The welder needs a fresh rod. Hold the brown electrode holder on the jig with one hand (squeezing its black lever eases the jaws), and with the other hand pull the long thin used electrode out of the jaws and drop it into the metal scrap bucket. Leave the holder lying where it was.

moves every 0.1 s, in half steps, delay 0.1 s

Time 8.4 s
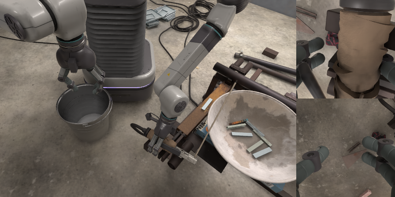C550 R460604345500600500600500505043t500469646i512529646m488529646e379551393 L520675335485596477553527580054t500536645i512465647m488465647e570554410

Li500505500m500505500
Li500505500m500505500
Li500505500m500505500
Li500505500m500506500
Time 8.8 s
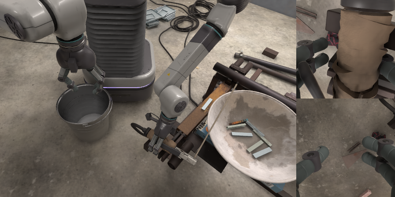C550 R460604345500600500600500505043t500469646i512529646m488529646e379551393 L520675335485596477553527580050t500537645i512470647m488470647e570554410

Li500506500m500506500
Li500505500m500505500
Li500505500m500506500
Li500500499m500506500
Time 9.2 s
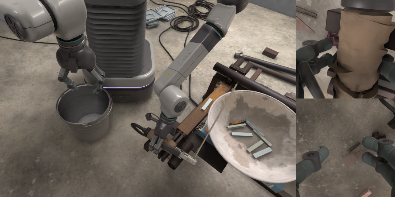C550 R460604345500600500600500505043t500469646i512529646m488529646e379551393 L520675335485596477553527580044t500537646i512476647m488477647e570554410

Li500499500m500506500
Lm500506500
Lm500506500
Lm500506500
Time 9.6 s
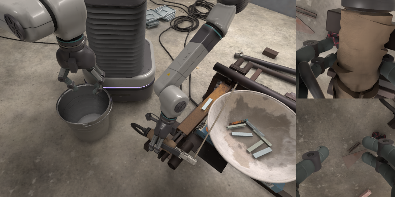C550 R460604345500600500600500505043t500469646i512529646m488529646e379551393 L520675335485596477553527580040t500537646i512476647m488484647e570554410

Lt500499500i500501500m500501500
Lt500493499i500505499m500504498
Lt500487497i500509497m500508496
Lt500484496i500512496m500511495
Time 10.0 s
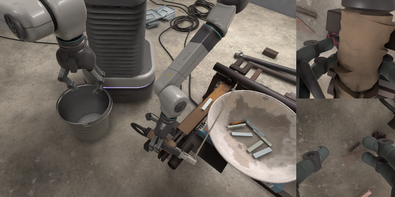C550 R460604345500600500600500505043t500469646i512529646m488529646e379551393 L520675335485596477553527580033t500534645i512479646m488488646e570554410

Lt500486497i500509497
Lt500486498i500508499m500508498
Li500505500
Lm500506499
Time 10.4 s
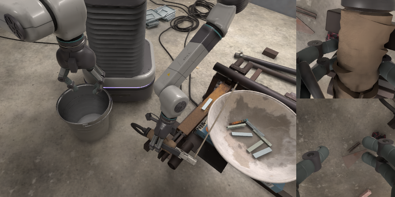C550 R460604345500600500600500505043t500469646i512529646m488529646e379551393 L520675335485596477553527580028t500532645i512483644m488492644e570554410

hold
Rt500516501i500503501m500503501
Rt500525494
Rt500531485i500503500m500503500
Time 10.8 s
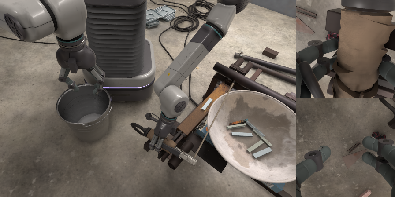C550 R460604345500600500600500505038t500476646i512530647m488530647e379551393 L520675335485596477553527580028t500532645i512483645m488491644e570554410

Rt500530483
Rt500526479
Rt500520482
Rt500517483
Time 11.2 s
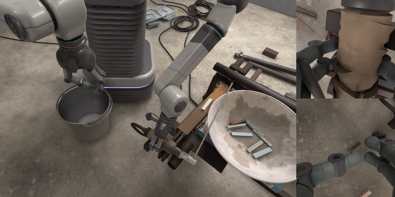C550 R460604345500600500600500505000t500515623i512533646m488533646e379551393 L520675335485596477553527580028t500532645i512483645m488491644e570554410

Rt500513487
Rt500508488
Rt500503492 Lt500486497m500505500
Rt500500495
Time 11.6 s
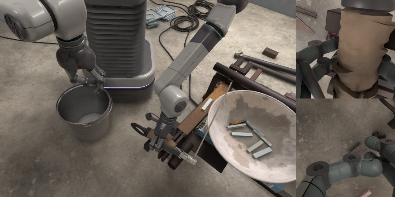C550 R460604345500600500600500505000t500528607i512533646m488533646e379551393 L520675335485596477553527580028t500532645i512483645m488491645e570554410

Rt500499496
Rt500499496 Lm500507498
R496494507501502496500t500499496 L499494501497500497500
R490490516507504487500t500500497 L497490500493498490500
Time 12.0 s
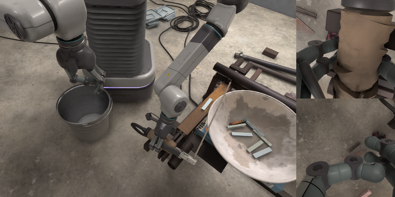C550 R460604346500600500600500505000t500527603i512533646m488533646e379551393 L520675335486596477553527580029t500532645i512483645m488490646e570554410

R485488527512506479500 L499486501490498482500
R482490536515508473500 L497482503487500476500
R485494538516508469500t500500501 L500480503484496476500
R488500536519508469500 L501480504484490476500
